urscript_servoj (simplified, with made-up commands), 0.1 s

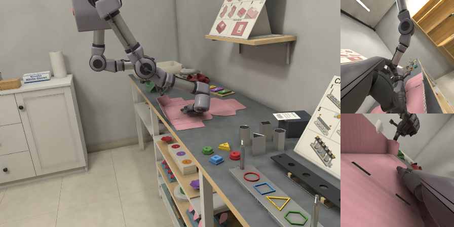R joints 18 -3 48 57 -75 -109, 419 -65 756, 1 33 -94, 1 94 33, 29, tips 56 104 74, 30 143 97, 5 153 102, -20 145 97, -43 119 90. L joints -18 4 105 85 -74 -91, 303 48 908, 17 -66 -73, -17 71 -69, 26, tips 16 -18 108, 23 -75 110, 5 -44 74, -11 -40 66, -27 -38 59. Torso joints 598. Base. Camera 49 -1466 1318, 17 93 -33, 98 -21 -8
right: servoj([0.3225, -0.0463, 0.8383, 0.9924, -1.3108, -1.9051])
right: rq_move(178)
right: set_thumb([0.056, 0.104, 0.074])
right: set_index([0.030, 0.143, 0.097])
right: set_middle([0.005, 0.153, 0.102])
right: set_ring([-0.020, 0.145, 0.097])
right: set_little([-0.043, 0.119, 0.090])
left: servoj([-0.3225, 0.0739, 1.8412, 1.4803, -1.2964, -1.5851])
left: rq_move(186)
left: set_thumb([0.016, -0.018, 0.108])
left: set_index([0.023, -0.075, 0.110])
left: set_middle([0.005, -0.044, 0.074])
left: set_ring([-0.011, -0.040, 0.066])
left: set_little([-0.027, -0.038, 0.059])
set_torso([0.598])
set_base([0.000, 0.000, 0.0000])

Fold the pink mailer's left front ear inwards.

right: servoj([0.3148, -0.0576, 0.8454, 0.9368, -1.2992, -1.8841])
right: rq_move(217)
right: set_thumb([0.056, 0.104, 0.075])
right: set_index([0.029, 0.140, 0.100])
right: set_middle([0.005, 0.141, 0.114])
right: set_ring([-0.019, 0.145, 0.098])
right: set_little([-0.045, 0.122, 0.085])
left: servoj([-0.5005, 0.0972, 1.8888, 1.5991, -1.0675, -1.7076])
left: rq_move(183)
left: set_thumb([0.015, -0.018, 0.108])
left: set_ring([-0.011, -0.040, 0.065])
set_base([0.000, 0.000, -0.0002])
